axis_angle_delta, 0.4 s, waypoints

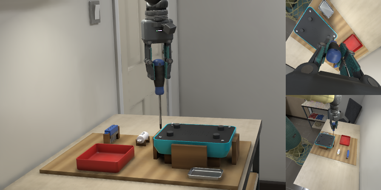R 684 94 1133, 0 0 -100, 91 42 0, 31. Base. Camera 394 1362 1339, 25 -95 -20, -97 -25 -4

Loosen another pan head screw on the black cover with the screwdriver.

position: 0.0 0.8 0.1; rotation: 0.00 -0.01 -1.00 38.0; gripper: 0.0
base: 0.0 0.0 0.0
